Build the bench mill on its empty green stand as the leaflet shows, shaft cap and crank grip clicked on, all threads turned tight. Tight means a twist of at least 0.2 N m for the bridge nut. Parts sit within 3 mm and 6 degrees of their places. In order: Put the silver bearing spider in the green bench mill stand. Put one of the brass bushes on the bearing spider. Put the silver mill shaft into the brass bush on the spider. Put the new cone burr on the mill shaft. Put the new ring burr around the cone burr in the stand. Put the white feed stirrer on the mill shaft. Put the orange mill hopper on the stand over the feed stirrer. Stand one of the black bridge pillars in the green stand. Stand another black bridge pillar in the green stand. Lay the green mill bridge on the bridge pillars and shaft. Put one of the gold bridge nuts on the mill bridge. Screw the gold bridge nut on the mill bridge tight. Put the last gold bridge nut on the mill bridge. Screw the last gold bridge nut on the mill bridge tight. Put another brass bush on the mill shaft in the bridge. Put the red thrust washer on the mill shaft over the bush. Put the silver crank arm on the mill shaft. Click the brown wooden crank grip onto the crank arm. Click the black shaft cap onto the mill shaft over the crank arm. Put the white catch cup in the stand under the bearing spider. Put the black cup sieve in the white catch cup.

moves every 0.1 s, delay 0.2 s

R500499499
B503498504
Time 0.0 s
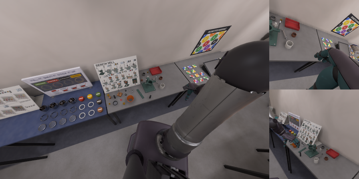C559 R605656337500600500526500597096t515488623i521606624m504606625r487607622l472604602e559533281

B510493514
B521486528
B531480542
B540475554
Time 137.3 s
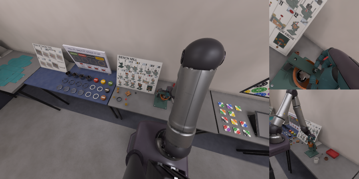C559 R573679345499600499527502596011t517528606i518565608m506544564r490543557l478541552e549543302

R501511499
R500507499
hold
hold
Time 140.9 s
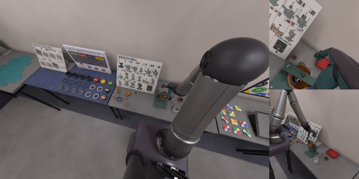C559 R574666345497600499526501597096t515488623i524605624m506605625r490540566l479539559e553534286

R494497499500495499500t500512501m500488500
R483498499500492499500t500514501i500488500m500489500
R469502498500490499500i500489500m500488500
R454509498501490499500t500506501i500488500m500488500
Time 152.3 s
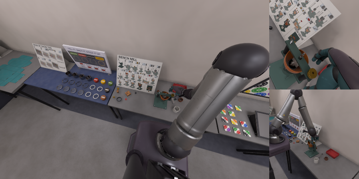C559 R586675341498600502476498597070t515504624i524589625m506589625r490541564l478540557e571543295

R498501509499500499500l501500501
R495503518498500498500r500500501
R489503520l500499501
R484501518
R484500515
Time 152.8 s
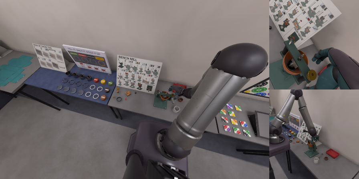C559 R585675344499600501476499597070t515504624i524589625m507589625r490540566l479540559e570543296

R488499516
R494499517t501504500
R500499517t500507501
R505499514t497509501
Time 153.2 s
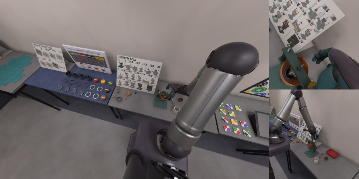C559 R581676350500600500476500597076t515499624i524589625m507589625r490540566l478539559e568544298

R511499511t495509500
R515499506t492508500
R518500501t489506500
R517500494t490500500
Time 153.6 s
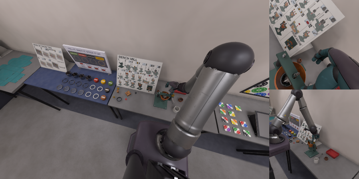C559 R581676355499600500477500597071t523503625i524589625m507589625r490540566l478539559e568545300

R514500489t492496499
R508500485t494493499
R503500483t498490499
R497500483t501488500
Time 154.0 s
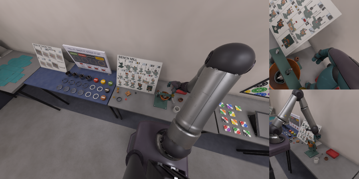C559 R585676354500600500477500597060t512514624i524589625m507589625r490540566l478539559e569545299

R492500485t504487500
R487500490t507489500
R484500496t510493500
R485500503t512498501
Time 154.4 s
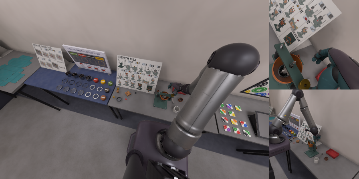C559 R585676350500600500476500597069t505505623i524589625m507589625r490540566l478539559e569544298

R487499508t513502501
R491499513t510506501
R497499515t505509501
R504499513t500509501
